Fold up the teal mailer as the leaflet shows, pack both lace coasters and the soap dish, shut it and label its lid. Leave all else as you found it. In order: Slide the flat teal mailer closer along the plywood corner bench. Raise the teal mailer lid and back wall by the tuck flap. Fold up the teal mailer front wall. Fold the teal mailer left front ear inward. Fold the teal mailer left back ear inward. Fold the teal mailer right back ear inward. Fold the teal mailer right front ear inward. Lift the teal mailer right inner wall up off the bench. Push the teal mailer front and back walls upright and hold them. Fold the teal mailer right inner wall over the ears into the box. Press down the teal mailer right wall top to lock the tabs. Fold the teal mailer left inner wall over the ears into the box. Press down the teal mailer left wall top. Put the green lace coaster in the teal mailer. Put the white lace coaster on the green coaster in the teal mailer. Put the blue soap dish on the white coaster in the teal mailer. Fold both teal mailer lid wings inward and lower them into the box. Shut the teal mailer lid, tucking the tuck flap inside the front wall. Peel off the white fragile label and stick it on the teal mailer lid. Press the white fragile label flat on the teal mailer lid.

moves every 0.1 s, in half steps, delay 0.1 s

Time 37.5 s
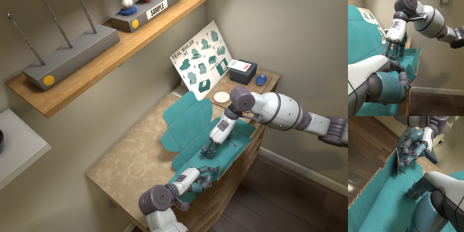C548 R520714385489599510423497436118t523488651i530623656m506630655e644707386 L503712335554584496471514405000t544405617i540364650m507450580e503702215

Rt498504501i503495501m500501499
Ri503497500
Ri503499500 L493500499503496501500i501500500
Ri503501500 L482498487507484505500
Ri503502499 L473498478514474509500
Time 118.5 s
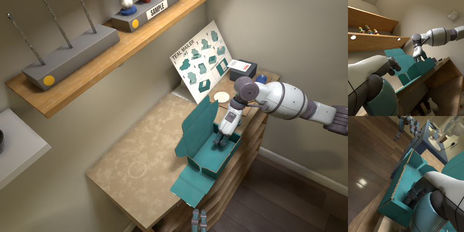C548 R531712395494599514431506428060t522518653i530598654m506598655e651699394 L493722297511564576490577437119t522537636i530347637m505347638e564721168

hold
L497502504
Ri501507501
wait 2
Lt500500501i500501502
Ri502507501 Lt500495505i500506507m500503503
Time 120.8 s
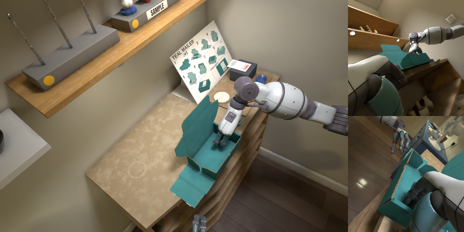C548 R531712395494599514431506428060t522518653i530598654m506598655e651699394 L492740306516557581489582444094t522501653i530388654m506383654e565730185

L487496557498504501500t500489500i500511500m500511500
L489478540t500489500i500511500m500511500
L491456521t500488500i500511500m500511500
L492436511496500500500t500489500i500505500m500511500
L493422508492500502500t500490500i500505500m500511500e459478474
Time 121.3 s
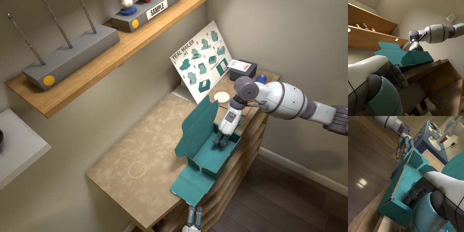C548 R531712395494599514431506428060t522518653i530598654m506598655e651699394 L490734316518558580488582444061t521484653i530405654m506400654e557730189

Ri502508501 L491412514490502503500t500492500i500504500m500505500e445470472
L493410522488504502500t500498500m500504500
L495412534486506503500t500498500
L498418544487510505500
Ri501509501 L501424554488514506500t500494500i500504500m500502500
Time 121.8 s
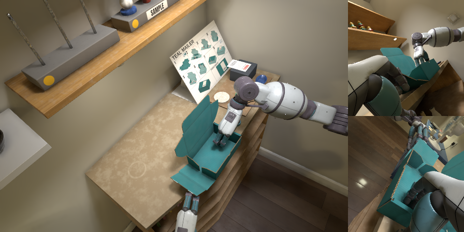C548 R531712395494599514431506428060t522518653i530598655m506598655e651699394 L489710322519567572483574435045t522476653i530410654m506410654e538720186

L504432563489518508500t501490498i500507499m500503499
L509444574491522509500t500499500i500499500m500499500
L517458579496522509500
L526474579499518507500m500496501
L533486575503512505500m500496501
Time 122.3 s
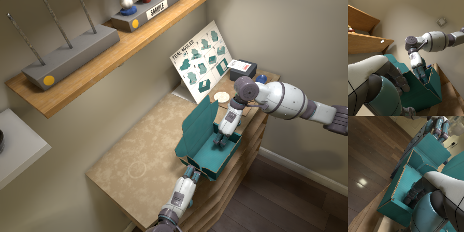C548 R531712395494599514431506428060t522518653i530598655m506598655e651699394 L492695340525574562465567434041t522473653i530411654m506411654e518713204

L534500570500508504500
L530514561497506504500t500501500m500500501
L521528548500504500500m500501500
L513540534503502496500i500496501
L506530520i500496501
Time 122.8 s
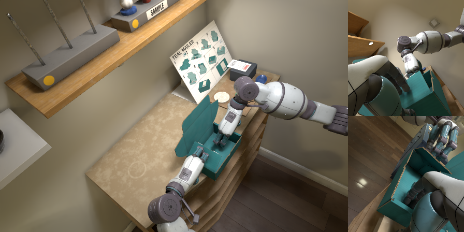C548 R531712395494599514431506428060t522518653i530598655m506598655e651699394 L500697355528575560459566437043t521474653i530411654m506409655e517716216

hold
hold
Li501499500
L496506502499500498500t500498500i500502500m500502500
L493508504504500495500t500495500i500506500m500505500
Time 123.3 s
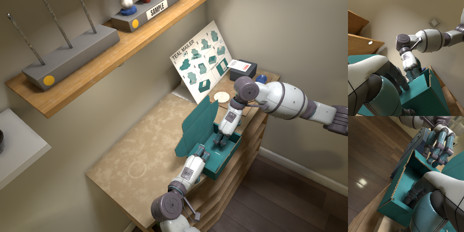C548 R531712395494599514431506428060t522518653i530598655m506598655e651699394 L501699357529574561460567438045t521474653i530408655m506409655e518716217

L490510503510500493500m500502500
L488512499512500489500t500496500i500500499m500500499
L488512495516500487500i500504499m500502499
L491514496516500487500t500497499i500505499
L494514497515498490500
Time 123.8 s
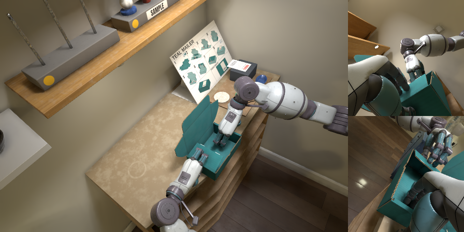C548 R531712395494599514431506428060t522518653i530598655m506598655e651699394 L499700356535564569466577446038t522469653i530411654m506411654e526722218

L495516498
L496518502500500500500t500498500i500505499m500503500
L498514505487502509500
L501510511475502517500e449464484
L503510510470500520500
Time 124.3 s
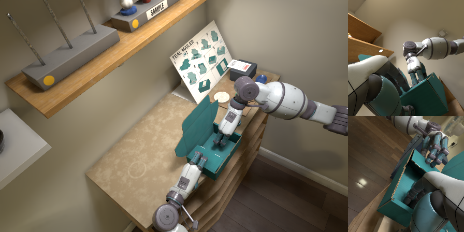C548 R531712395494599514431506428060t522518653i530598655m506598655e651699394 L499703356534565568465576445032t521466652i530413654m506413654e523720217

L503512510468500521500
L503514510469502523500i500502500
L504516512469502523500i500502500
L504516512469502523500
L501516511469502523500t500498500i500503500
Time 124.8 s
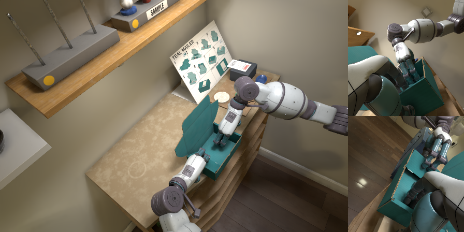C548 R532712395494599514431506428060t522518653i530598655m506598655e651699394 L501705358519586547451550428031t521466652i530415654m506414654e509709218

L503518510469502523500t501496499i500505499m500503499
L502518508470502525500t501494499i500506499m500504499
L503516510472502524500t501494499i500506499m500504499
L503516510473502521500t500494499m500503500
L501512506481502512500t500493499i500505500m500503500
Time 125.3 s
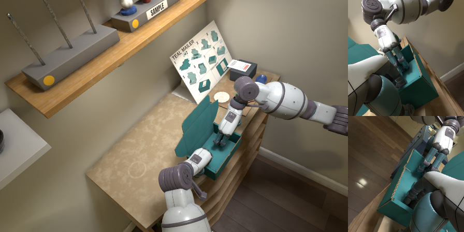C548 R531712395494599514431506428060t522518653i530598655m506598655e651699394 L501710358500598521443517420024t522463652i530419654m506417653e499699227

Lt500492498i500505499m500503500
Lt501491498i500506499
Lt501490497i500507498m500504499
Ri502509500 L497506504500500500500t501489497
L497508504496500502500t501488497i500508498m500504499
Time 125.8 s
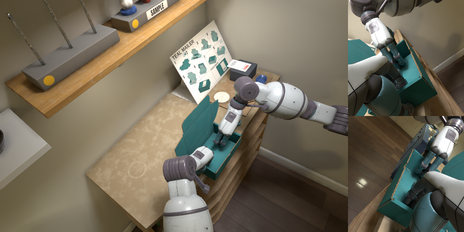C548 R531712395494599514431506428060t522518653i530598655m506598655e651699394 L501710358496599515442510419021t522462652i530421654m506419654e498698228

L496510500493500504500t501487497m500504499
L495508498496500502500t501486496i500509498m500505499
L493506495504500498500t501485496i499510498
Ri501507501 L493506495508500494500i499511497
L493504495509500491500t501485495m501506498
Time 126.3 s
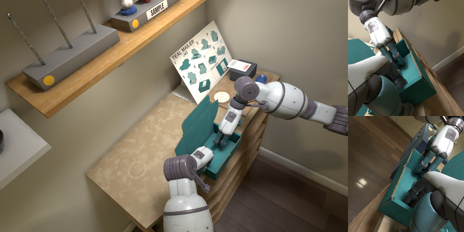C548 R532712395494599514431506428061t522518653i530599654m506598655e651699394 L501710358496599516442510419019t521460652i529420654m506419654e498698227

L494504497511500490500t502485495i500512496
Ri501507501 L492504497511500492500
L492504497510500493500t502484495i500514496m500508497
Ri501507501 L495504498510498493500
L495504498506498495500
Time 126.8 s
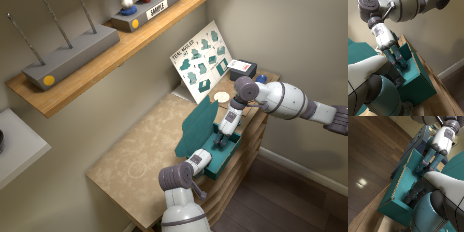C548 R531712395494599514431506428060t522518653i530599654m506598655e651699394 L500710357503597525443522421018t521458651i530420654m506419654e501701223

hold
Ri501507501 Lt502484495i500515495m500510496
L496502502
hold
Ri501507502
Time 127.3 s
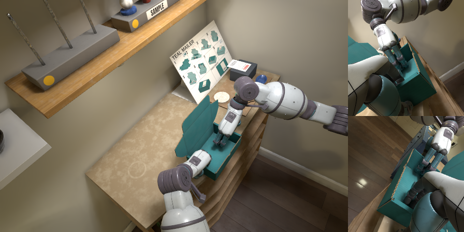C548 R531712395494599514431506428060t522518653i530598654m506598655e651699394 L500710357504597525444523421012t522456651i530425653m506423653e502701222

hold
hold
Lt502485495i499510497m501506498
hold
Ri501508500 Lt502484495
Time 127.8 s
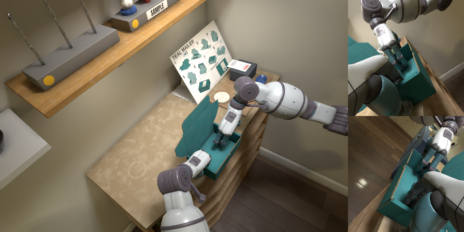C548 R531712395494599514431506428060t522518653i530597656m506598655e651699394 L500710357504597525444523421008t522455651i529428653m506425652e502701222

Li500509497m500506498
Lt501484495i500509497
Li500509497
Lt501484495m500505499
Ri502509500 Lt501483494m500505498
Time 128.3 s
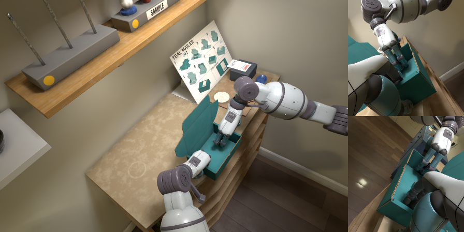C548 R531712395494599514431506428060t522518653i530598655m506598655e651699394 L500710357503597525444523421005t522454651i529430652m506427652e502701222

L500502504492502502500
L498502505480502506500m500505498
L499504507474502511500i500509497m500506498
Ri501508501 L501506506474500516500
L501506506483500511500i500510497
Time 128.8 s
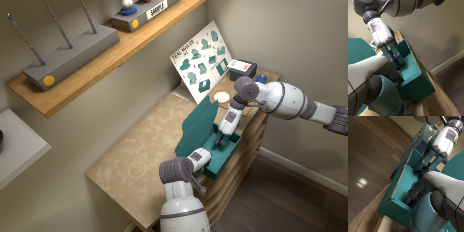C548 R531712395494599514431506428061t522518653i530599654m506598655e651699394 L500710357496599510442505419004t521453651i529429653m506428652e497696229

L497506504493500504500
Ri501507501 L496506502498500501500
Lt502482494m501506498
hold
hold
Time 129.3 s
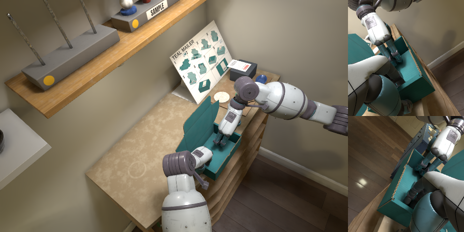C548 R531712395494599514431506428060t522518653i530599654m506598655e651699394 L500710357494600507442502419004t522453651i529430653m506428652e496695231

Ri501507501 L496510502498500501500t501489497i500506498m500504499
L497510504496500502500t500498500i500501500m500501500
L497512504t500501500i500499500m499500500
Lm500499500
Lt500500499i500499500m500499500
L498504501t500501499i500499500m500498500
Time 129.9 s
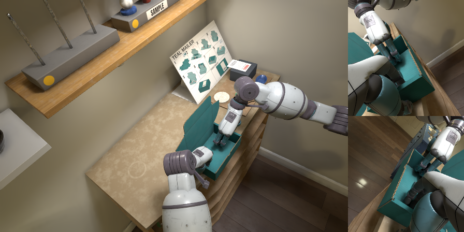C548 R531712395494599514431506428060t522518653i530598654m506598655e651699394 L500711357493600505442500419008t522456652i530428653m506427653e496695231

L498502501t500504500i500496500m500495500
Lt500511501i500489501m500490501
L496500502t500513501i500485501m500489501
Lt500510501i500490501m500493501
Ri502507501
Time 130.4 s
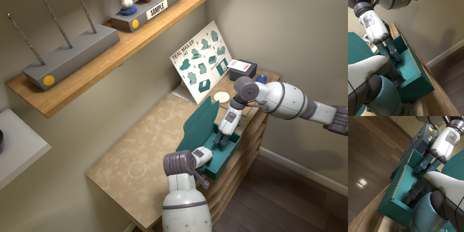C548 R531712395494599514431506428060t522518653i530598654m506598655e651699394 L500711357493600505442500419030t521466652i530416654m506416654e496695231

hold
Li500501500
hold
L498504501
hold
hold
Ri501507501
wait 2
L495468503497502499500
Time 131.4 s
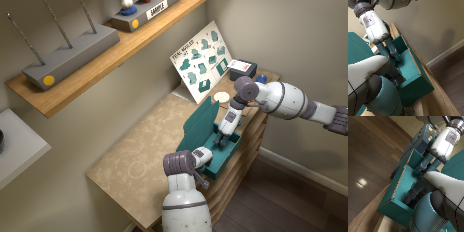C548 R531712395494599514431506428060t522518653i530598655m506598655e651699394 L500711357493600505442500419034t521469653i530415654m506415654e496695231

L492432502496502497500
L488418499497502495500
L488428495497502495500
L478456484
L472490476
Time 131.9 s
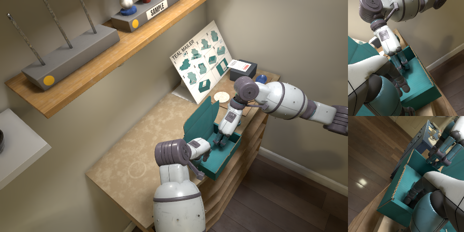C548 R531712395494599514431506428060t522518653i530598655m506598655e651699394 L497693355496600504440500420034t521469653i530415654m506415654e491688235

Ri501507501 L479516482
L490526494
L496528502
L498530501m500499501
Ri501507501 L496538502i500498501
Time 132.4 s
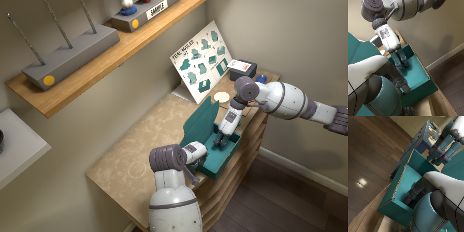C548 R532712395494599514431506428060t522518653i529599655m506598655e651699394 L495695352496600505440502420033t521469653i529417653m506415654e491688231

L496546500
Li501496502
Li501495503
Li502494503
Li502493503m500499500
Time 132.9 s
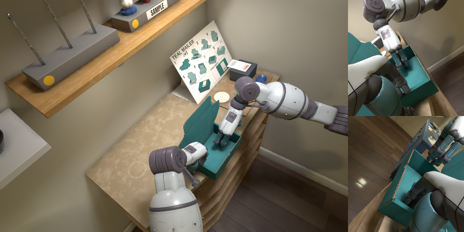C548 R532712395493599514431506428060t522518653i529599655m506598655e651699394 L495696352498600507440504420033t521469653i529418653m506415655e492689231

Ri503506500 Li502492503
L496546500
Li501491503
hold
Li501490503
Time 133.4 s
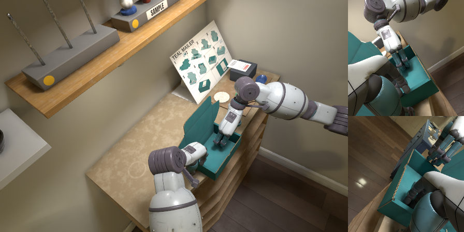C548 R532712395493599514431506428060t522518653i530599654m506598655e651699394 L495696352498600507441505420033t521469653i530417654m506414655e492689231

hold
R498502501t500497500i503509501m500503500 L495530498i502489504
R500462500t500493500i503514501m500507500 L495496498
R499420498t500490500i502516500m500510500 L490468485494494510500i502490503
R504396498t500489500i499508499m500511500 L480450454501484515500i500497500
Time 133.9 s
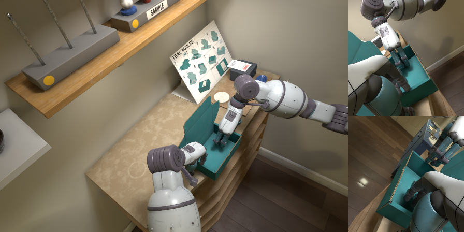C548 R531704395495599516431508428076t521512653i532612655m506604655e649696397 L494693351496600504442501419039t521469653i531407657m506414655e490687230

R508394494t500488500i498504499m500511500 L474446424507476519500i499506498
R507396492m500509500e465462520 L469458410510470519500i498508497
R512422505497508499500 L471474427510476515500i499506498
R524474533487520498500i499501500 L484492465504488507500
R540514558483528498500
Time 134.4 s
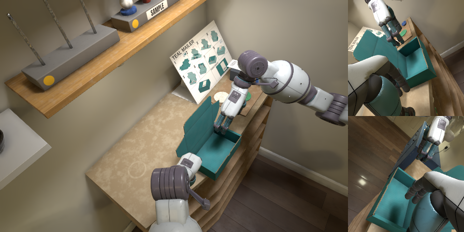C548 R535681396497599513427507432096t521500653i530616654m505616655e645688402 L486683333481598509460501409035t521469653i530414655m506414655e489682208

R551526575481530499500
R553520583483526498500
R549516585489518497500
R544512588495510498500
R540510594497502499500
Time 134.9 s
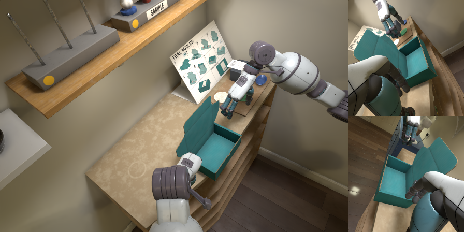C548 R548686419500600500415500448096t521500653i530616654m505616655e659688404 L487683333481598508460500409035t521469653i530414655m506414655e489682209

R540506599500496500500
R540506599502494499500
R539504597502494499500
R539504597502494499500
R538504595500494500500
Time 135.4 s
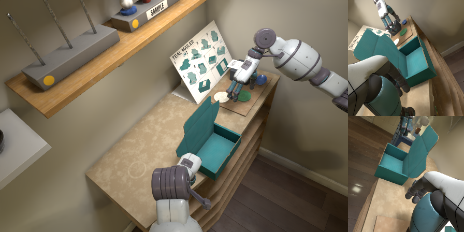C548 R559687446499600500417499444096t521500653i530616654m505616655e662680409 L487683334481598508460500409035t521469653i530414655m506414655e489682209

R538504595501494497500
R532504578501496497500
R516504539502498499500
hold
hold
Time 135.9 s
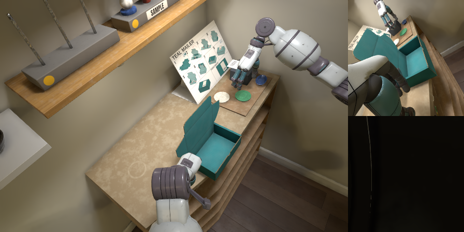C548 R565688461500600499419499441096t521500653i530616654m505616655e661674412 L487683334481598508460500409035t521469653i530414655m506414655e489682209

hold
hold
hold
R498502501 L500500500
R498502501
R500502500
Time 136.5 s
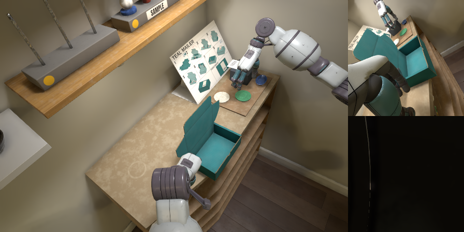C548 R565688461500600500419500441096t521500653i530616654m505616655e661674412 L487683334481598508460500409035t521469653i530414655m506414655e489682209

hold
L502500499
R500504500
R499530498
R496558497
R497566499
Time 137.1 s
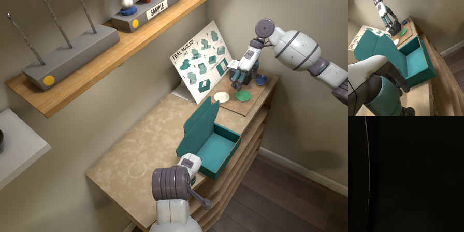C548 R565692461500600500419500441096t521500653i530616654m505616655e662676410 L487683333481598508460500409035t521469653i530414655m506414655e489682209

R498556501
R502550499
R499546498
R500546500
R500546500
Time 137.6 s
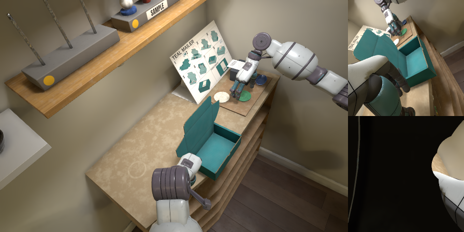C548 R565707461500600500419500441096t521500653i530616654m505616655e663682408 L487683333481598508460500409035t521469653i530414655m506414655e489682209

R500530500
hold
hold
hold
Rt500502500i500498500m500498500
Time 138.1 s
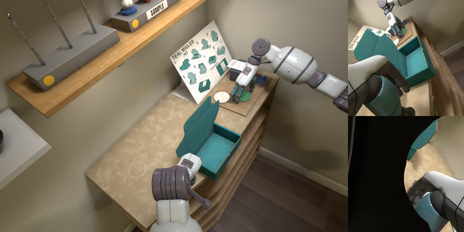C548 R565712461499600500419499441096t521500653i530616654m505616654e663683407 L487683333481598508460500409035t521469653i530414655m506414655e489682209

Rt500506500i500494500m500495500
Rt500509500i500491500m500491500
Rt500511500i500490500m500488500
Rt500511500i500489500m500488500
Rt500499500i500488500m500488500
Rt500501500i500498500m501500500
